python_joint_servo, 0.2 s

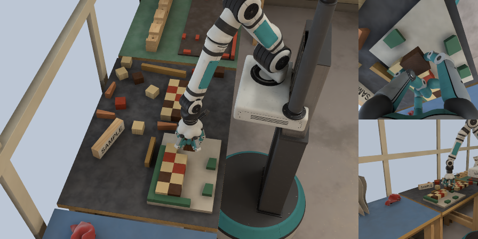R joints -47 27 131 -1 23 -48, 326 281 107, 1 0 -100, -9 100 0, 39, tips 0 28 100, 31 -9 151, 16 22 109, -16 22 109, -31 -9 150. Torso joints 771. Base. Camera 96 1303 1467, 17 -63 -76, -97 -25 -1
arm.servo_j([-0.812, 0.463, 2.282, -0.012, 0.393, -0.834])
arm.gripper.move(0.039)
arm.move_thumb(0.000, 0.028, 0.100)
arm.move_index(0.031, -0.009, 0.151)
arm.move_middle(0.016, 0.022, 0.109)
arm.move_ring(-0.016, 0.022, 0.109)
arm.move_little(-0.031, -0.009, 0.150)
torso.move(0.771)
base.move(0.000, 0.000, 0.000)

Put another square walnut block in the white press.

arm.servo_j([-0.829, 0.479, 2.280, -0.012, 0.380, -0.812])
arm.move_index(0.022, -0.009, 0.149)
arm.move_little(-0.022, -0.009, 0.148)
